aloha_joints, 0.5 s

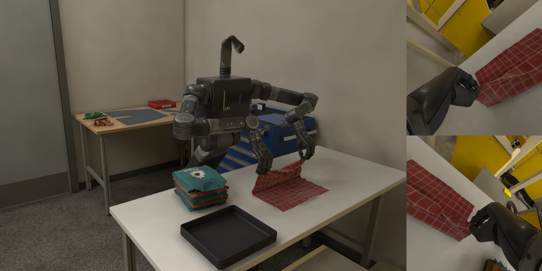R joints 71 44 -82 116 45 -81 73, 449 -140 930, -12 0 -99, 99 1 -12, 0, tips 17 46 122, 22 58 126, 4 54 125, -13 51 121, -28 53 110. L joints 75 48 -89 120 41 -76 78, 448 161 930, -4 0 -100, -100 0 4, 0, tips 18 -46 121, 23 -59 126, 4 -54 124, -13 -52 122, -28 -53 109. Torso joints 342. Base. Camera 1322 -1121 1482, -77 57 -29, 59 81 2
[1.304, 0.842, -1.559, 2.086, 0.718, -1.331, 1.354, 0.00, 0.018, -0.046, 0.121, 0.023, -0.059, 0.126, 0.004, -0.054, 0.124, -0.013, -0.052, 0.122, -0.028, -0.053, 0.109, 1.233, 0.765, -1.437, 2.019, 0.792, -1.407, 1.268, 0.00, 0.017, 0.046, 0.122, 0.022, 0.058, 0.126, 0.004, 0.054, 0.125, -0.013, 0.051, 0.121, -0.028, 0.053, 0.110, 0.342, 0.000, 0.000, 0.000]

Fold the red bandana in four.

[1.279, 0.782, -1.556, 1.896, 0.733, -1.230, 1.265, 0.00, 0.018, -0.061, 0.114, 0.020, -0.043, 0.120, 0.004, -0.050, 0.122, -0.013, -0.052, 0.122, -0.028, -0.053, 0.109, 1.244, 0.680, -1.446, 1.775, 0.886, -1.329, 1.138, 0.00, 0.018, 0.062, 0.114, 0.020, 0.043, 0.120, 0.005, 0.049, 0.122, -0.013, 0.051, 0.121, -0.028, 0.053, 0.110, 0.343, 0.000, 0.000, 0.000]
